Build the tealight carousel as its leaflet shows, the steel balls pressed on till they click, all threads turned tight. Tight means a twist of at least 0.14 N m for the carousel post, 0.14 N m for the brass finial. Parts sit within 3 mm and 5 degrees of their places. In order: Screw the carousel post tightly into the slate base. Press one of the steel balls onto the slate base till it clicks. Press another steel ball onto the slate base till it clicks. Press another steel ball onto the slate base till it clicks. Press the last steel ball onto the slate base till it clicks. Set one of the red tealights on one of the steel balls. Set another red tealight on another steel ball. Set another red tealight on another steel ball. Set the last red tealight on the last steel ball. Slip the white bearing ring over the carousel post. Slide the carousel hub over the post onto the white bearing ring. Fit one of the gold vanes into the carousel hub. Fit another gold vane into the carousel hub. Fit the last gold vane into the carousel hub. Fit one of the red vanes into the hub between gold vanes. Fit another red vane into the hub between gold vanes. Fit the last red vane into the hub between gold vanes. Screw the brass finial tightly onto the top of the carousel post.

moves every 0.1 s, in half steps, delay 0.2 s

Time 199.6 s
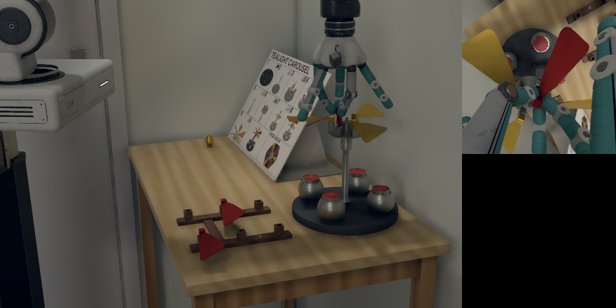C518 R554583577500600501459500591011t500487647i600468640m506509646r491513646l400467640e464472567

R498506499
R497508498
R497510498
R497514498
R497512501500502500500
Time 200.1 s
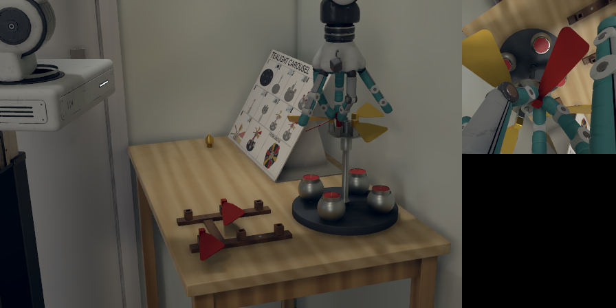C518 R553586577500600500458500591011t500487647i600468640m507509646r491513646l400467640e465473567

R497510501500504500500
R497508501499506497500
R496506499501508498500
R496500499500504500500
hold
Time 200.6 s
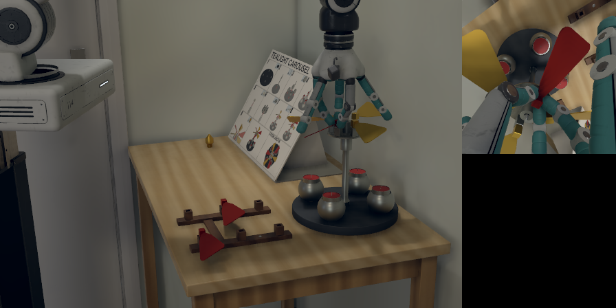C518 R553589577501600500461500592011t500487647i600468640m507509646r491513646l400467640e466474568

Rr503493497
hold
hold
hold
R497500498
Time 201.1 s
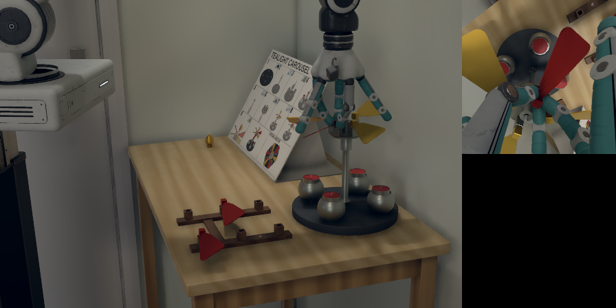C518 R553589577500600500462500593011t500487647i600468640m506509646r491513647l400467640e466474568

hold
hold
R498500499500502500500t500507496m497496497r503495497
R498500499500504500500t500502499m499499499r501498499
R497500498500504500500t500499500m500501500r500501500
R497500498500504500500m501501500
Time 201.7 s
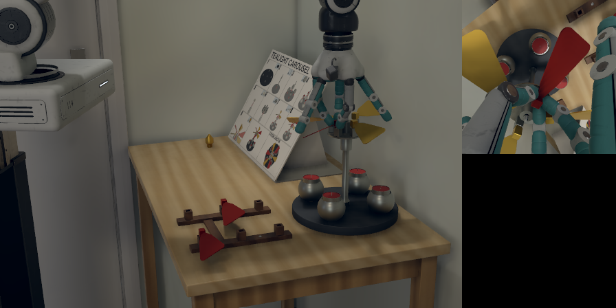C518 R553589577500600500463500593011t500486647i600468640m507509646r491513647l400467640e466474568

R498500499500504500500t500499500r499501500
R498496499500504500500t500499500m501501500
R497478498t500497500m502502500r498502500
R495460497500506500500t500495500i504499497m504506500r497504500l496499497
R485450490501534498500i506498495r497503500l492497493
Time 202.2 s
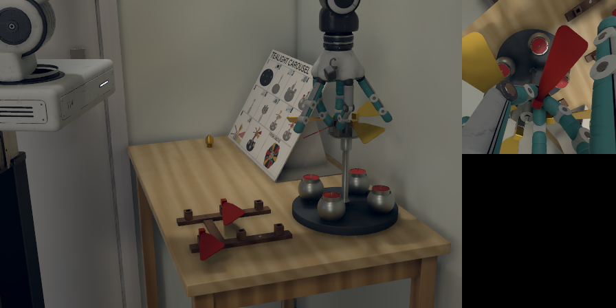C518 R553589577500600500466500594015t500484647i600468640m508511646r490515647l400467640e466474568

R472452481501564498500i509497492r499501500
R458462473500582500500r500499500l494498495
R451476469502590501500i507497494l494499495
R448488467502592501500i505498496l495499496
R445496467500592500500l490497491
